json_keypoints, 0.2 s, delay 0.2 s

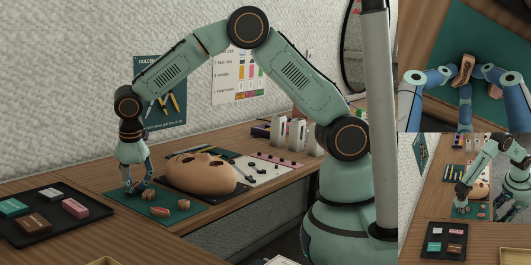R 515 51 19, 1 -19 -98, -80 59 -13, 21, tips 0 -19 147, 15 9 146, -15 10 146. Camera 178 1095 466, 14 -96 -26, -99 -16 3
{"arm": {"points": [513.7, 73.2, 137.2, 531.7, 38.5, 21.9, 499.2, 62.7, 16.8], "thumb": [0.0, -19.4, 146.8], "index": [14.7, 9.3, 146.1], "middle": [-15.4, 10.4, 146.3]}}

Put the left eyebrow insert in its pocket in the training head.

{"arm": {"points": [511.5, 70.9, 148.2, 523.6, 40.7, 32.0, 503.0, 56.0, 28.7], "thumb": [0.0, -10.2, 143.5], "index": [8.6, 4.7, 143.6], "middle": [-7.5, 2.2, 142.3]}}
